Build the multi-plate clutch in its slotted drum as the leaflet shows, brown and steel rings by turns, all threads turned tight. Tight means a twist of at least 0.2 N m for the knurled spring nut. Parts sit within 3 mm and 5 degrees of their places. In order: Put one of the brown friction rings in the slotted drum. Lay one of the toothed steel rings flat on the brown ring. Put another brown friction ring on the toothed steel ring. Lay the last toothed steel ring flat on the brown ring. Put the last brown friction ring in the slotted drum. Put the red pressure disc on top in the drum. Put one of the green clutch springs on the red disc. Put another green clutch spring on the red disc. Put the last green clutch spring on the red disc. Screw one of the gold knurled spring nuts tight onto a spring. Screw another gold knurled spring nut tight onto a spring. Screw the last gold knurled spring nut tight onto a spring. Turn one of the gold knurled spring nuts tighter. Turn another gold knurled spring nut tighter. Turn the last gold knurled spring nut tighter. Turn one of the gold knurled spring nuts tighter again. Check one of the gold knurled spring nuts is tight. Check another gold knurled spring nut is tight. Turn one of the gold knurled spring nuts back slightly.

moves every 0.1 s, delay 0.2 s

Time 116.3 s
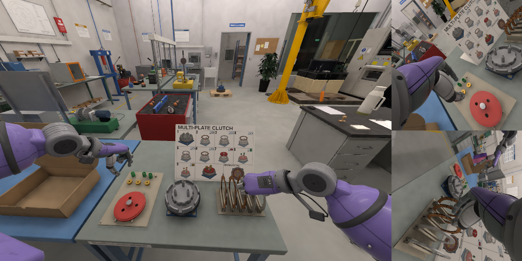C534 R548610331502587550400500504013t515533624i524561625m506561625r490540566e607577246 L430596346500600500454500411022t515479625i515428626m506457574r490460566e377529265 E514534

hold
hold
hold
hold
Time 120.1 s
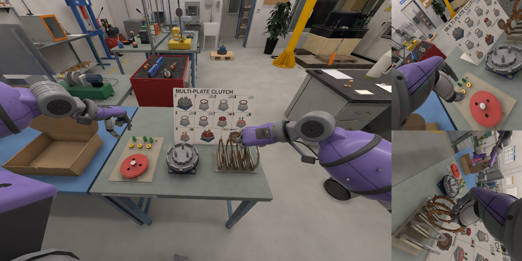C545 R547598336502586551400502502000t515540624i525552625m506553625r490541558e607571253 L429593347500600500455500411022t515479625i515428626m506457574r490460566e376526266 E514545

R498467490508488490500
R497470489508487489500
R494475490508487489500
R489483492509487489500
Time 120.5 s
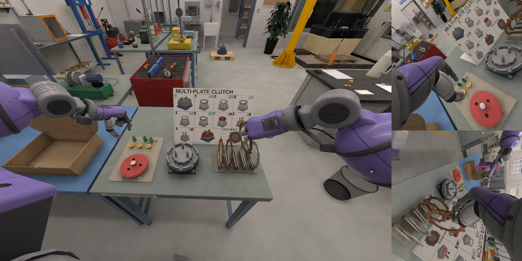C545 R547584333505580560401513490000t515540624i525552625m506553625r490542556e610565255 L429593347500600500455500411022t515479625i515428626m506457574r490460566e376526266 E514545

R484491493509487489500
R479498494508487490500
R476502494508487489500
R475505495509487489500
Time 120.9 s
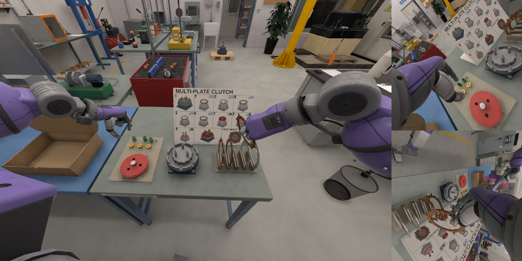C545 R543576330505571570408531475000t515540624i525552625m506553625r490542556e610561259 L429593347499600500455500411022t515479625i515428626m506457574r490460566e376527266 E514545

R475506495509487489500
R475506495509487490500
R475505495509487490500
R475506495509487489500
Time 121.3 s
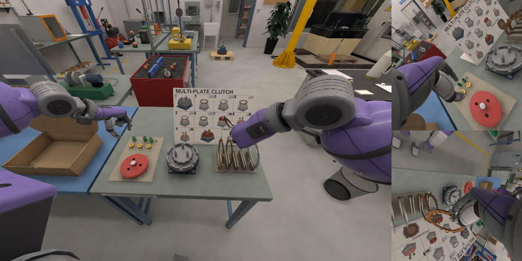C545 R533577328502562579421549463000t515540624i525552625m506553625r490542556e605562265 L429593347499600500455500411022t515479625i515428626m506457574r490460566e376527266 E514545

R475506496509487489500
R476508497508487489500
R477510498508487489500
R477513500509487489500
